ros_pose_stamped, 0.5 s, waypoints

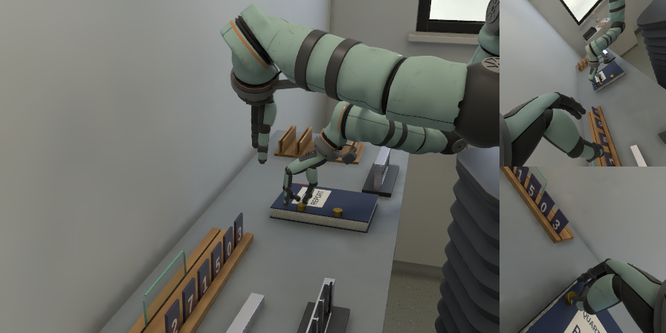R 455 -177 50, 0 0 -100, 100 -8 0, 16, tips 12 28 104, 19 69 109, 4 43 102. L 538 157 281, 0 0 -100, -4 100 0, 55, tips 12 -5 104, 18 -73 105, 4 -73 105. Base. Camera 535 1003 571, 2 -93 -35, -100 -3 1
right_pose: {position: {x: 0.4553, y: -0.1770, z: 0.0501}, orientation: {x: 0.735, y: 0.678, z: 0.001, w: 0.001}}
right_gripper: {position: 0.0156}
right_thumb: {thumb_x: 0.0124, thumb_y: 0.0279, thumb_z: 0.1044}
right_index: {index_x: 0.0192, index_y: 0.0690, index_z: 0.1086}
right_middle: {middle_x: 0.0040, middle_y: 0.0433, middle_z: 0.1022}
left_pose: {position: {x: 0.5376, y: 0.1571, z: 0.2811}, orientation: {x: 0.020, y: -1.000, z: 0.001, w: 0.002}}
left_gripper: {position: 0.0551}
left_thumb: {thumb_x: 0.0124, thumb_y: -0.0054, thumb_z: 0.1044}
left_index: {index_x: 0.0175, index_y: -0.0731, index_z: 0.1050}
left_middle: {middle_x: 0.0038, middle_y: -0.0732, middle_z: 0.1051}
base: {forward: 0.0000, left: 0.0000, turn_left: 0.000}

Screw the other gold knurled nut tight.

right_pose: {position: {x: 0.4534, y: -0.1770, z: 0.0554}, orientation: {x: 0.730, y: 0.684, z: 0.001, w: 0.001}}
right_gripper: {position: 0.0070}
right_thumb: {thumb_x: 0.0124, thumb_y: 0.0297, thumb_z: 0.1040}
right_index: {index_x: 0.0177, index_y: 0.0501, index_z: 0.1052}
right_middle: {middle_x: 0.0036, middle_y: 0.0490, middle_z: 0.1049}
left_pose: {position: {x: 0.5349, y: 0.1572, z: 0.2823}, orientation: {x: 0.020, y: -1.000, z: 0.001, w: 0.001}}
left_gripper: {position: 0.0553}
left_thumb: {thumb_x: 0.0122, thumb_y: -0.0049, thumb_z: 0.1045}
left_middle: {middle_x: 0.0038, middle_y: -0.0737, middle_z: 0.1045}
base: {forward: 0.0000, left: 0.0000, turn_left: -0.001}
